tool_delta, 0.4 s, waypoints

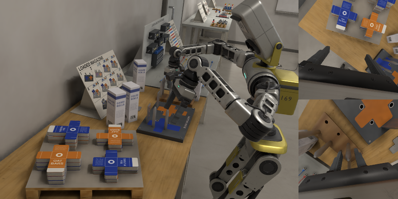R 194 662 1731, 0 100 0, -73 0 -69, 36. L 126 506 1035, -37 93 -6, -17 0 99, 110. Base. Camera 771, 4 40 91, 100 -9 0

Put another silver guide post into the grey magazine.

R500500513500500500500 L500500500 B500500500
